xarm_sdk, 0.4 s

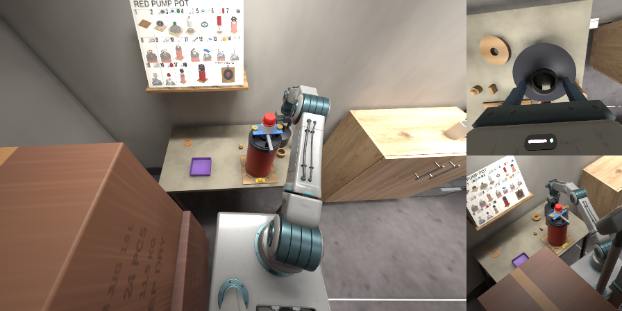R 727 -122 818, -1 0 -100, 8 -100 0, 76. Base. Head 2 54. Camera -3 153 1513, 58 2 -81, 4 -100 0
arm.set_servo_cartesian([727.0, -122.1, 817.7, -179.7, 0.3, 4.8])
arm.set_gripper_position(587)
base.move(0.0, 0.0, 0.0)
head.move(2.2, 54.3)

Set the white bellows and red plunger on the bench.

arm.set_servo_cartesian([709.0, -107.3, 896.2, -179.7, 0.2, 4.8])
base.move(0.1, 0.0, 0.0)
